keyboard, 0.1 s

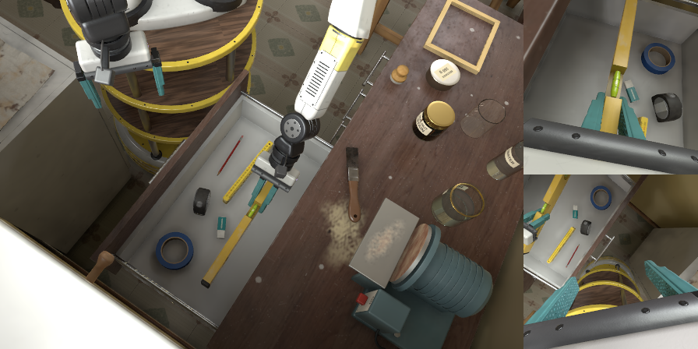R -184 716 442, 0 100 0, -95 0 -30, 110. L 103 1064 333, -31 81 -50, -85 0 52, 22. Camera 1201, 10 93 37, 99 -11 0

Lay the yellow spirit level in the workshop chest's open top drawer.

L> f21 x22
